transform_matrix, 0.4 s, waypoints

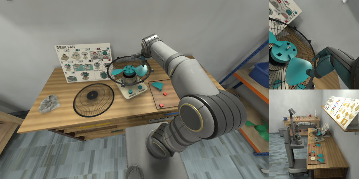R 497 21 245, 8 -3 -100, 99 -11 8, 18, tips 12 17 104, 13 61 105, 5 36 63. Base. Head -9 53. Camera 13 148 607, 60 -9 -79, -15 -99 0
matrix: 0.110 0.991 0.076 0.497 0.994 -0.108 -0.031 0.021 -0.023 0.079 -0.997 0.245; gripper: 0.018; thumb: 0.012 0.017 0.104; index: 0.013 0.061 0.105; middle: 0.005 0.036 0.063
base: 0.000 0.000 0.000
head: -0.148 0.919

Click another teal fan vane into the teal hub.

matrix: 0.538 0.837 0.098 0.475 0.839 -0.521 -0.156 -0.124 -0.080 0.166 -0.983 0.229; thumb: 0.013 0.018 0.104; index: 0.013 0.060 0.106; middle: 0.005 0.036 0.062
